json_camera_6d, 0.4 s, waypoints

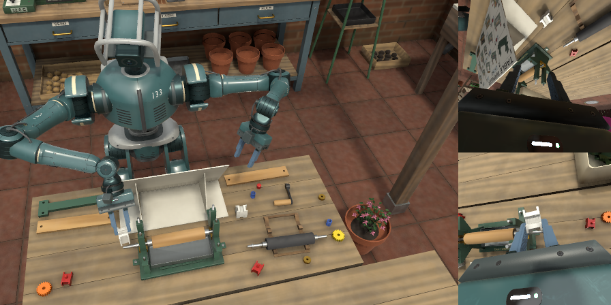R -341 245 1316, 15 96 22, -94 21 -26, 29. L 53 22 1438, -35 82 45, 69 55 -46, 54. Base. Camera 1372, 5 -69 -73
{"right": {"position": [-0.341, 0.245, 1.316], "rotation": [0.295, 0.163, -0.942, -0.943, 0.208, -0.259], "gripper": 0.029}, "left": {"position": [0.053, 0.022, 1.438], "rotation": [0.631, -0.152, 0.761, 0.693, 0.551, -0.465], "gripper": 0.054}, "base": [0.000, 0.000, 0.000]}

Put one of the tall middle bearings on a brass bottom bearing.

{"right": {"position": [-0.295, 0.199, 1.313], "rotation": [0.226, 0.173, -0.959, -0.969, 0.145, -0.202], "gripper": 0.000}, "left": {"position": [0.053, 0.022, 1.439], "rotation": [0.631, -0.152, 0.761, 0.693, 0.551, -0.464], "gripper": 0.054}, "base": [0.000, 0.000, 0.000]}
